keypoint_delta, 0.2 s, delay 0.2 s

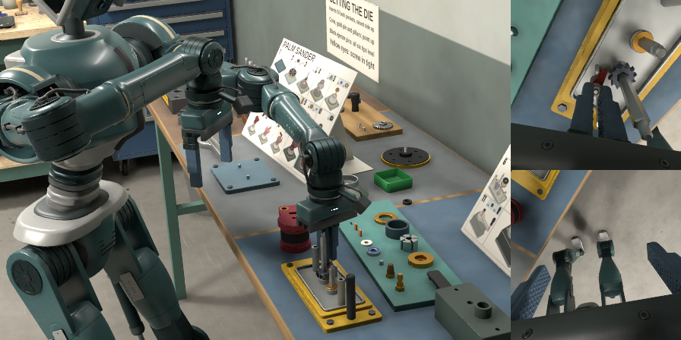R -114 569 1372, 0 100 0, -41 0 -91, 110. L 93 776 1400, 0 100 1, -84 0 -54, 7. Base. Camera 832, -2 39 92, 100 6 0

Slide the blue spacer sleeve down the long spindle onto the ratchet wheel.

R501499500 L531441527488499476523499507 B500500500
